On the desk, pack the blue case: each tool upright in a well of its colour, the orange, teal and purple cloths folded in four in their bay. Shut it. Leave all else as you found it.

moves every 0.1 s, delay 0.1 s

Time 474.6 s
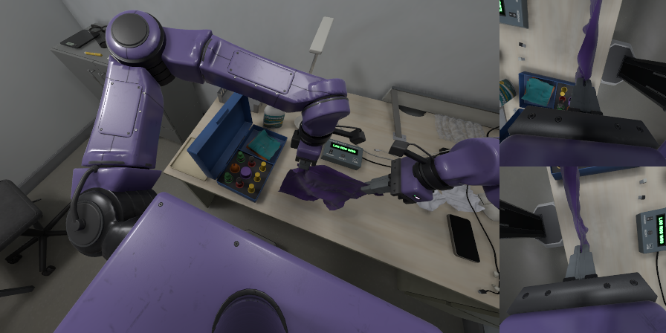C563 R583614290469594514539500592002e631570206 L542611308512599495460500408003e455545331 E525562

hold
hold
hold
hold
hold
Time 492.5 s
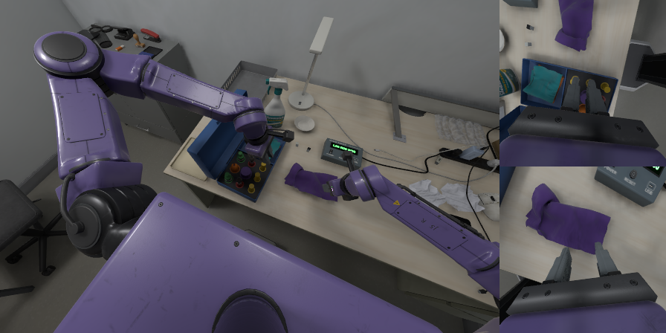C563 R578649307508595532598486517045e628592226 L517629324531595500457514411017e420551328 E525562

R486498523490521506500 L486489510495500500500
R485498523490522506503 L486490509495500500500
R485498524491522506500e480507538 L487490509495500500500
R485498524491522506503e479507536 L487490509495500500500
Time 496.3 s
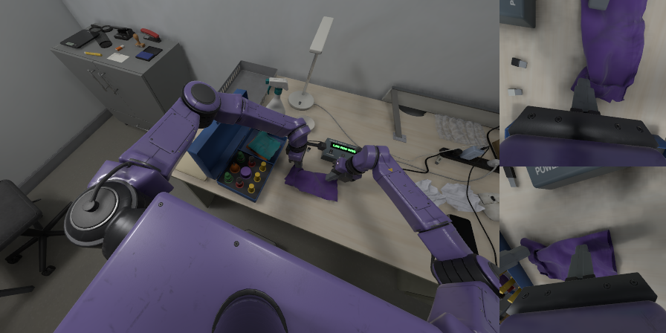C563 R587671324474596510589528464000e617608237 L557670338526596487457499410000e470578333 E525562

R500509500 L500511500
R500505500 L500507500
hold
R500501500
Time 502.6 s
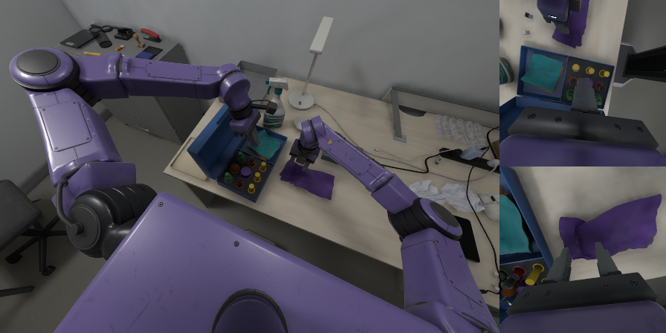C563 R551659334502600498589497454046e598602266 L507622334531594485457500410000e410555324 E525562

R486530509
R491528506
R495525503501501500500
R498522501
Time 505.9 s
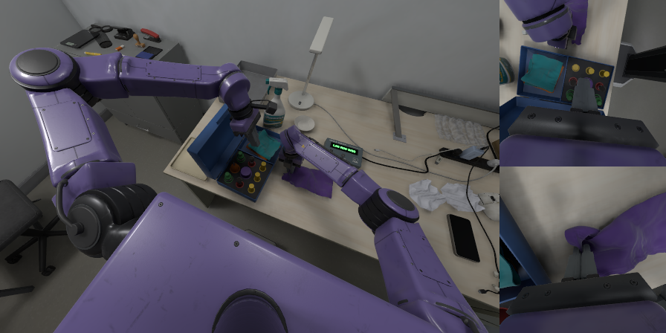C563 R550676336518598490585480452005e584605272 L507622334531594485457500410000e410555324 E525562

hold
R500500500
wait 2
R500499500
R501498500
R502494500501500501500
R503489499501500503500
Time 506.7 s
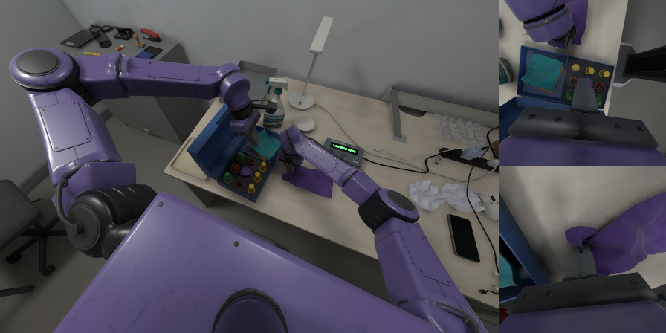C563 R549676336518598490585480452003e584604272 L507622334531594485457500410000e410555324 E525562

R505482497502500504500
R508477496502500505500
R511474494503500506500
R513474493503500507500
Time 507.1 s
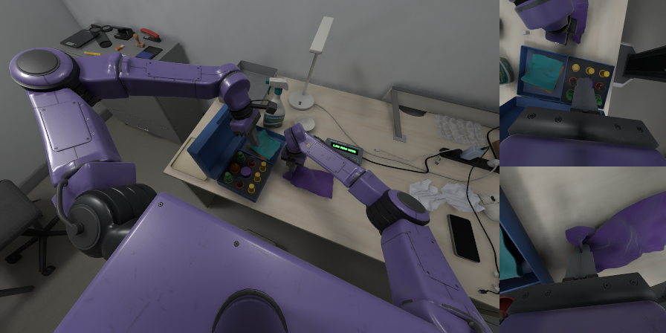C563 R551671336514599492586484452003e589603271 L507622334531594485457500410000e410555324 E525562

R515475491504500508500
R517475491504500508500
R519477489504500509500
R520480489505500509500
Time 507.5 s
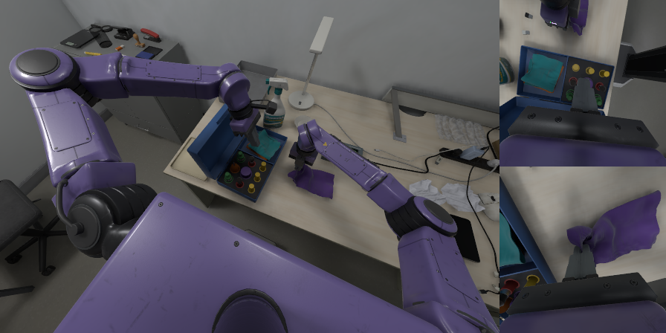C563 R555663333506600497587493451003e599601265 L507622334531594485457500410000e410555324 E525562

R521484488505500510500
R521488488505500510500
R519491489505500509500
R516494491504500508500
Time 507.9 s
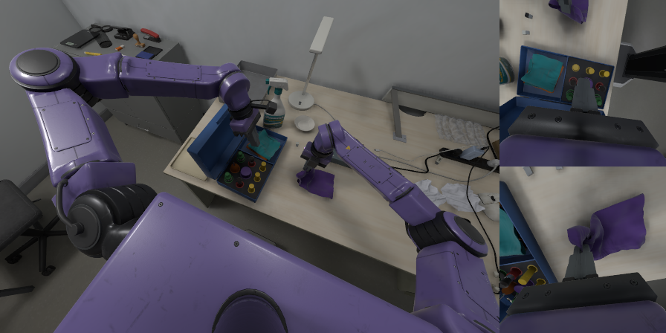C563 R562657329495600503587505451003e609601257 L507622334531594485457500410000e410555324 E525562

R511496494503500505500
hold
R503499499
R501500500500500501500
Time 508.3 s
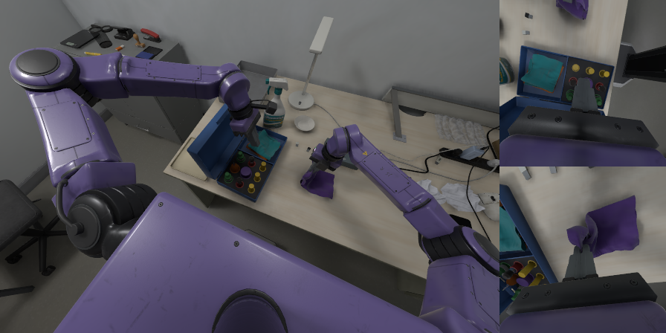C563 R566655327489599507587513452003e613602250 L507622334531594485457500410000e410555324 E525562

hold
hold
hold
R500500499
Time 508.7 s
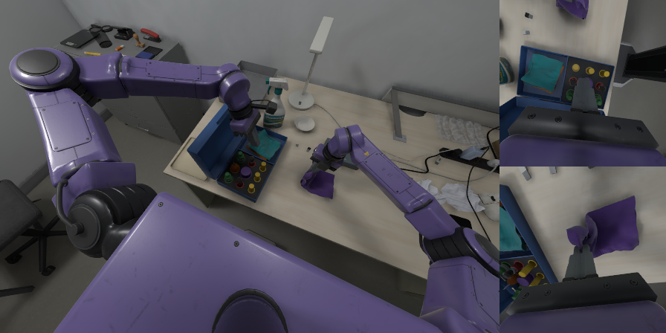C563 R567655327488599507586514452003e613603250 L507622334531594485457500410000e410555324 E525562

R501501499501500501500
R505502497502500504500
R510503495504500507500
R516505492506500511500e511514468
R520507489508500514500
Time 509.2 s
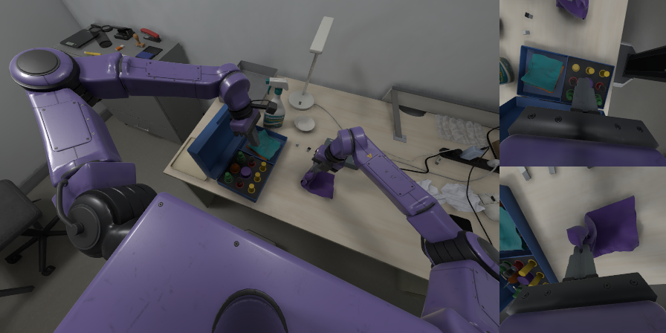C563 R568656326485598508586518452003e615604247 L507622334531594485457500410000e410555324 E525562

R522509487509500517500
R524510487509500517500
R523512488509500517500
R523513488509500517500
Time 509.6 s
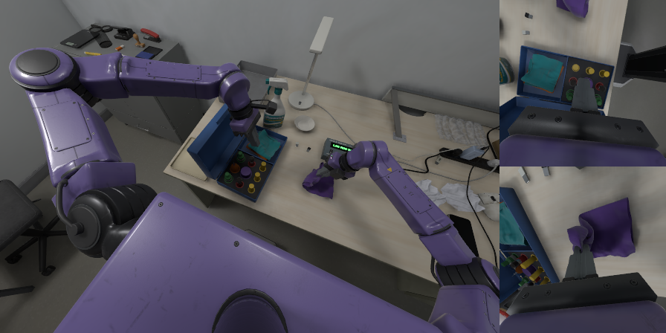C563 R574658323468593517582536455003e618608234 L507622334531594485457500410000e410555324 E525562

R522515488510500517500e508501464
R522517488510501517500e508497468
R521518489510501517500e507495473
R520518490509501516500e504497478
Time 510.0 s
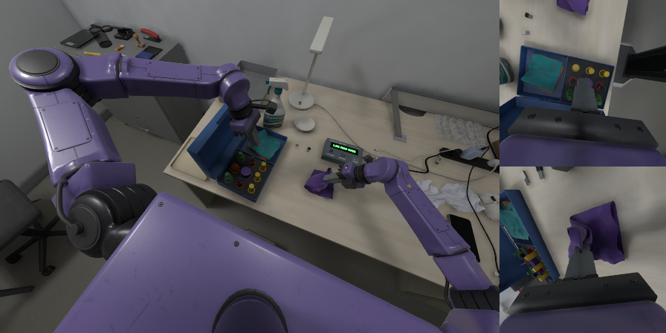C563 R582663319451583526573555460003e621609221 L507622334531594485457500410000e410555324 E525562

R517516491508500514500e502499484
R514513493506500511500e500501489
R508509495504500508500e500501493
R505505497
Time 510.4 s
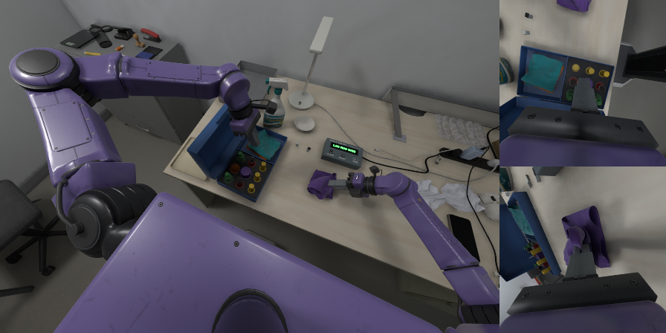C563 R587668315439572534563570465003e622609216 L507622334531594485457500410000e410555324 E525562

hold
R501500500501500501500
hold
hold
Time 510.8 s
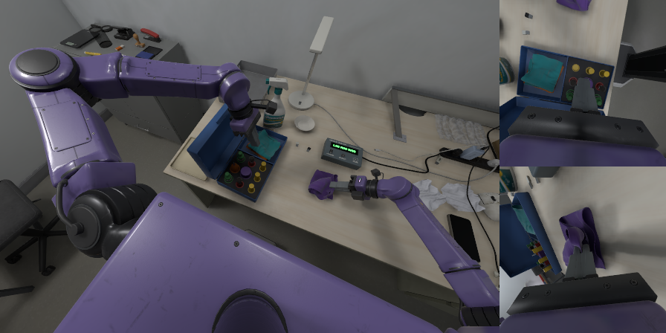C563 R589670315436568535560573467003e622609215 L507621334531594485457500410000e410555324 E525562

hold
R500500500
R500500499
R502501498500500501500
R504502497501500502500
R505502497e502496498
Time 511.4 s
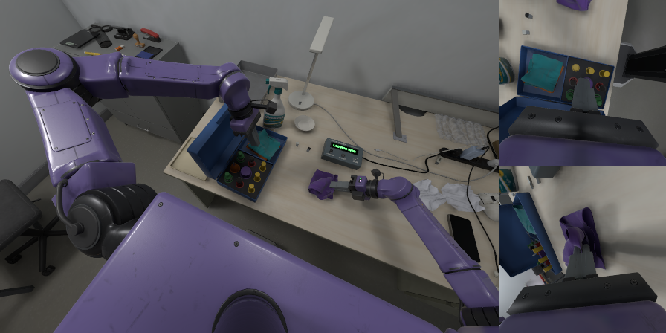C563 R589670315436568535559573467003e622609215 L507621334531594485457500410000e410555324 E525562

R506503497501500502500e503494500
Re502495499
R503501499501500501500
hold
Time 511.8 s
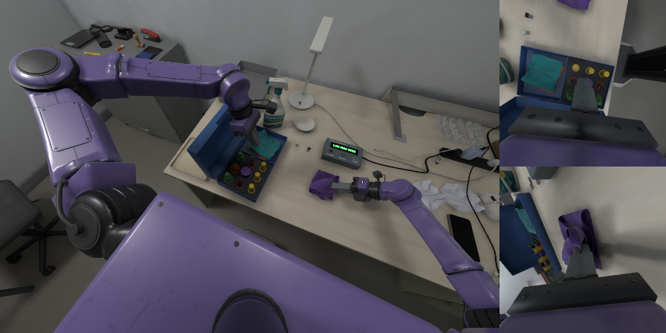C563 R590671314434566536558575468003e623608214 L507622334531594485457500410000e410555324 E525562

hold
hold
R499498500500500500515
R497495501500500500531
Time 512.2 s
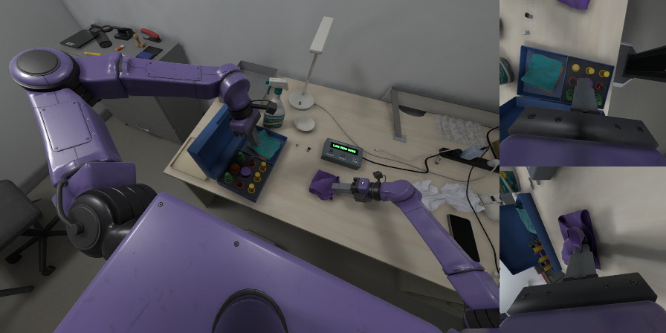C563 R591671314434566537558575468003e623608214 L507622334531594485457500410000e410555324 E525562

R496492502
R496491502
hold
hold
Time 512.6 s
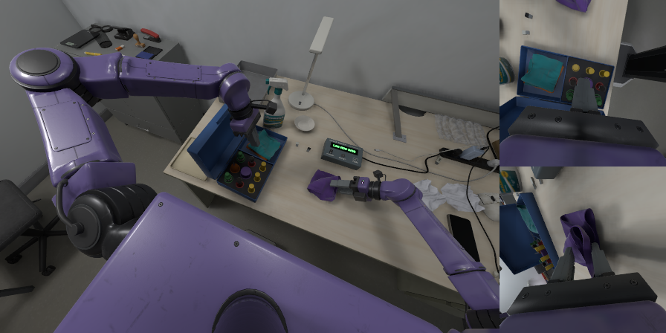C563 R590669314434566537558575468034e623607214 L507622334531594485457500410000e410555324 E525562

hold
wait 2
R501499499
R504499498
R508499496
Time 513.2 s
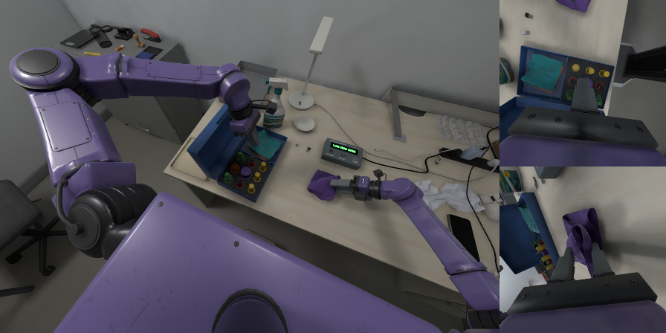C563 R590668314434566537558575468034e623607214 L507622334531594485457500410000e410555324 E525562

R513499493
R516498490
R519497489
R521496488
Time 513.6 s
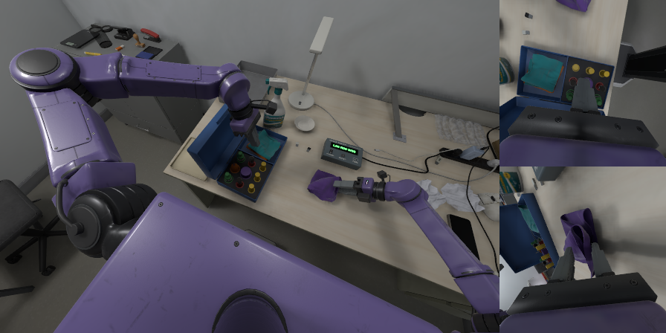C563 R593667312434566537558575468034e624606212 L507622334531594485457500410000e410555324 E525562

R521492486499499498500
R521488484498497496500
R521481482497495494500
R522477479496494492500
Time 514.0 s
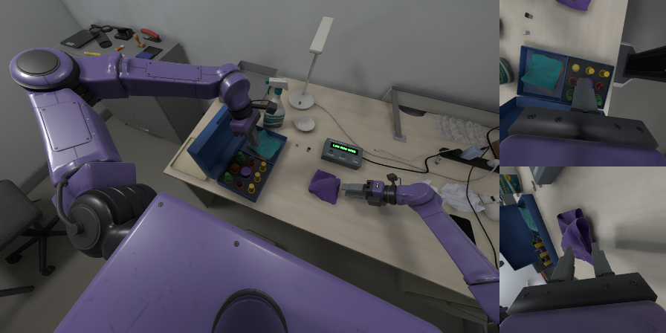C563 R600665308435567536559574468034e625602209 L507622334531594485457500410000e410555324 E525562

R524474475495493491500
R526474472495493490500
R529475469495493490500
R530477467495493490500
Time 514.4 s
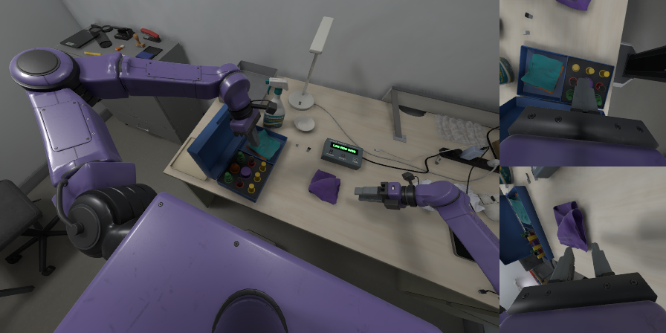C563 R608657300440575528568566469034e628594205 L507622334531594485457500410000e410555324 E525562

R527480470496494492500
R522484475497495494500
R515490484498497496500
R509494491
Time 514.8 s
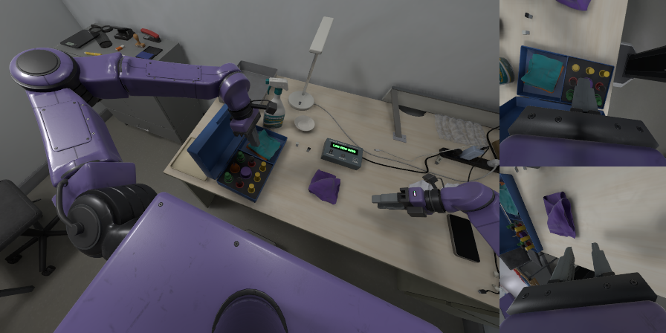C563 R616651291446581520576558471034e629587200 L507622334531594485457500410000e410555324 E525562

hold
hold
hold
hold
L501500499
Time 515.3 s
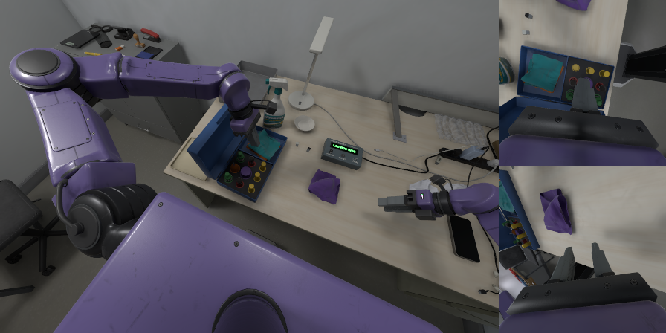C563 R619649288447583519578556472034e629585198 L507622334531594485457500410000e410555324 E525562

L504501498500500501510
L513504494501500502508
L524507490502501503515
L537511485503501504500
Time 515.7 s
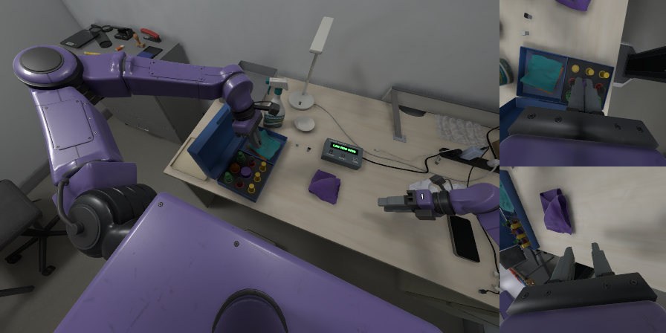C563 R619649288447583519578556472034e629585198 L509622333529594486457500410008e412554325 E525562

L547514480503501506508
L553516477503501507500
L557517475503501507509
L558517475504501507500
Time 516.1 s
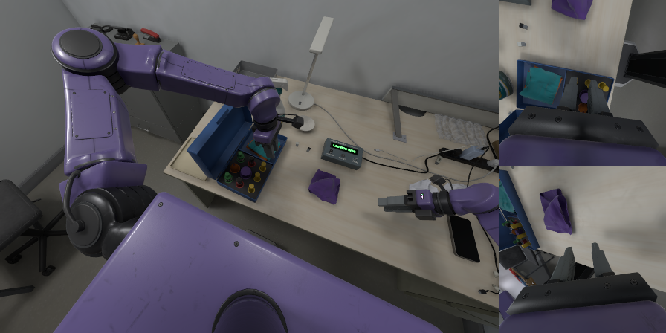C563 R619649288447583519578556472034e629585198 L524627327522597488456499410033e428550331 E525562

L558517475504501506509
L558519475504501506500
L557521475505501506505
L556525477506501505500
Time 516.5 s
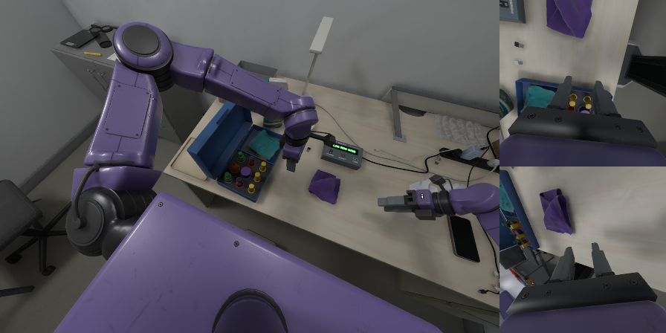C563 R619649288447583519578556472034e629585198 L542633319514599492455500411047e453549333 E525562

L555528478506501505505
L554531480507500504500
L553533480507500504505
L551535481507500503500
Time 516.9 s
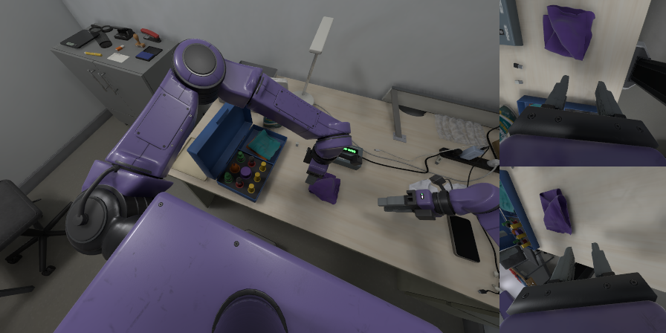C563 R619649288447583519578556472034e629585198 L560642312508600499454502411057e477554328 E525562

L548536483507500503500
L539537486506499502500
L529537490
L517534495503500500500
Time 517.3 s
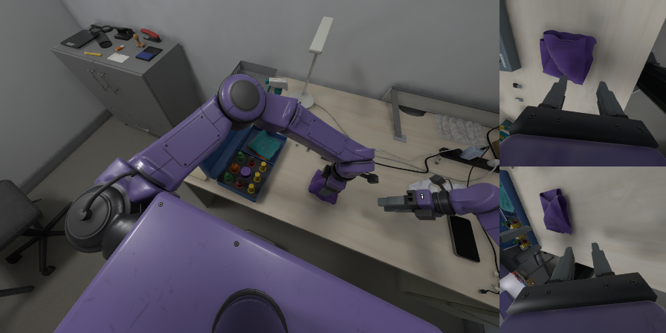C563 R619649288447583519578556472034e629585198 L575654307504600505454507411056e496563318 E525562

L508529499
L503520500501500500500
L501512501
hold
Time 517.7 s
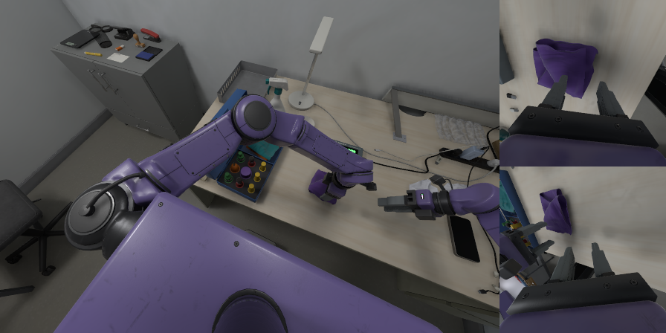C563 R619649288447583519578556472034e629585198 L578663306503600507454508412056e501570313 E525562

L500502500
hold
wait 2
L500502501
L500507501
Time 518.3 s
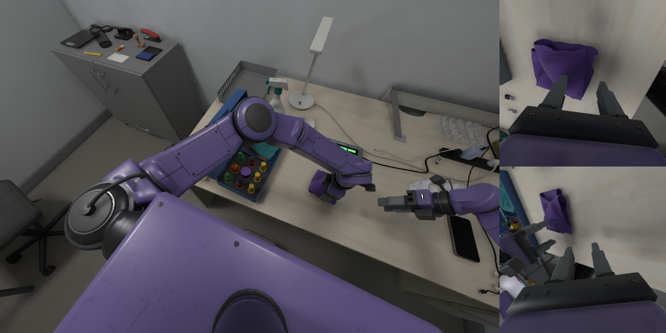C563 R619649288447583519578556472034e629585198 L578664306503600507454508412056e502571313 E525562

L499512501
L499519500
L499523501e499519499
L500524501e500523498
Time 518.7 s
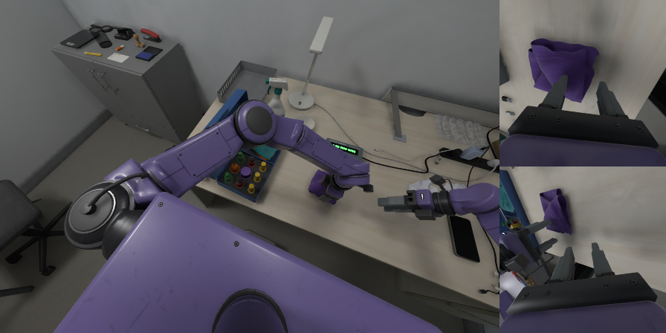C563 R619649288447583519578556472034e629585198 L578667306503600507454508412056e502574312 E525562

L500521500e499519498
L500517500e500513497
L499512500
L500507500
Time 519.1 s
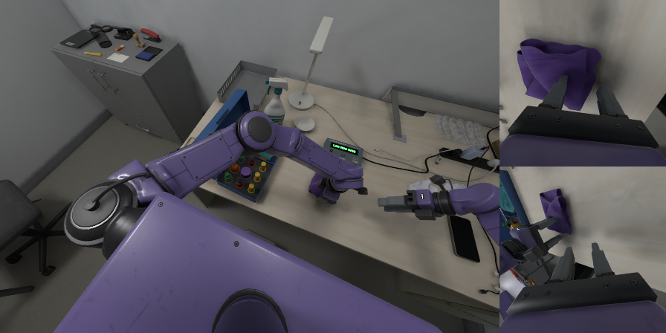C563 R619649288447583519578556472034e629585198 L578674306503600507454508411056e502580311 E525562

L500504500
hold
hold
hold
L500501501501500500494
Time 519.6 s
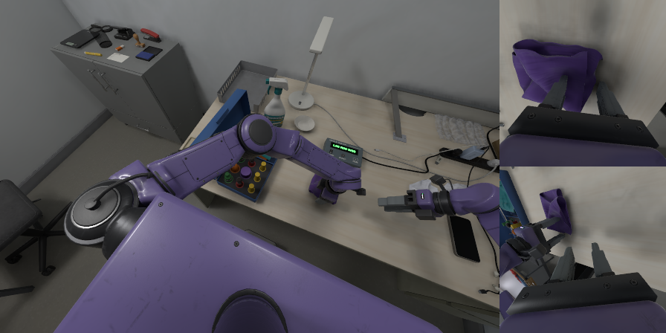C563 R619649288447583519578556472034e629585198 L578676306503600507454508412056e503581311 E525562

L501501503501500499486
L502500505502500499500
L503500506502500499492
L503500506503500499500
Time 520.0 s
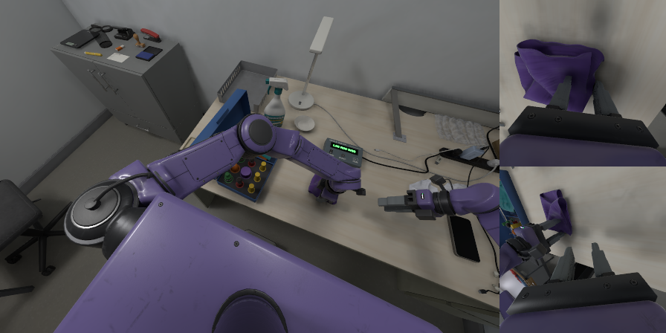C563 R619649288447583519578556472034e629585198 L578676307504600508454509412043e503581311 E525562

L503500505503500498493
L503500506504500498500
L503500506504500497492e498501502
L503500506505500497500e498503502
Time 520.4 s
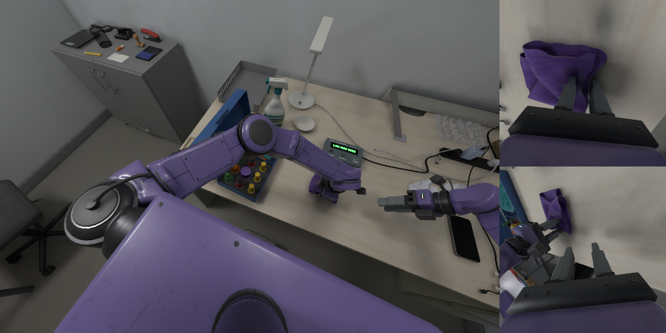C563 R619649288447583519578556472034e629585198 L579676309506599511454513412028e503581311 E525562

L502501505506500497492e496504503
L502500505509500496500e496503503
L503500505510500495500e496502503
Le497501502
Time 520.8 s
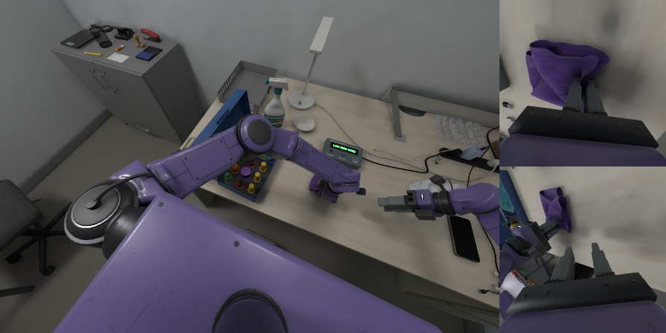C563 R619649288447583519578556472034e629585198 L580676310509598518455520413012e502582311 E525562

hold
L501501502502500499500
L501501502501500499494
L500501501500500500494
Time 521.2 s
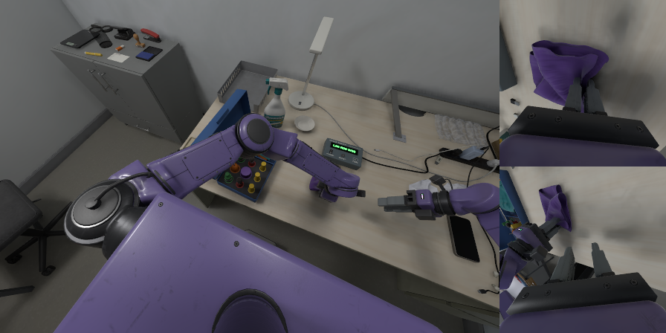C563 R619649288447583519578556472034e629585198 L581676311512596524455527415012e502582312 E525562

L500501500500500500500
hold
hold
L500501500500500500490
hold
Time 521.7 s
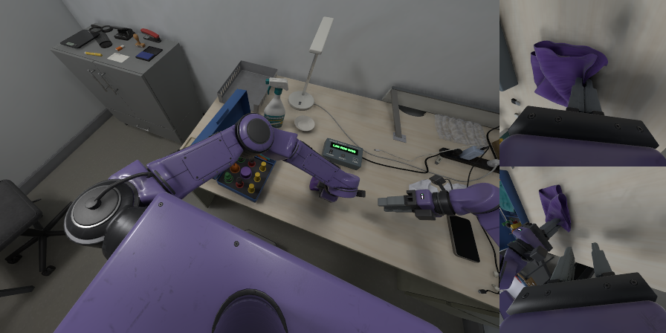C563 R619649288447583519578556472034e629585198 L581676311513596524455528415006e502582312 E525562

L499502500
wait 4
L499501501499500501500
L500498501498500502500
L500494502497500502500
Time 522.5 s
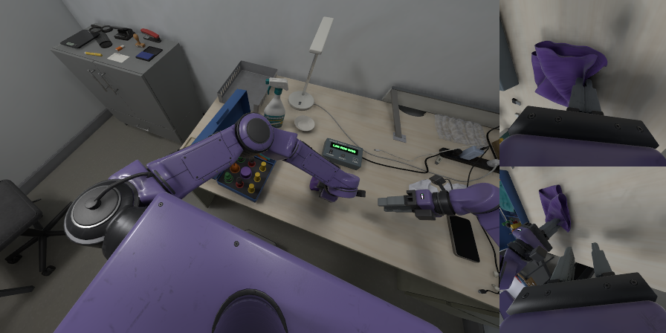C563 R619649288447583519578556472034e629585198 L581675311513596525456528415005e502582312 E525562

L500489502496500503500
L501485503495500503500
L502481503494500503500
L502480503493500503500
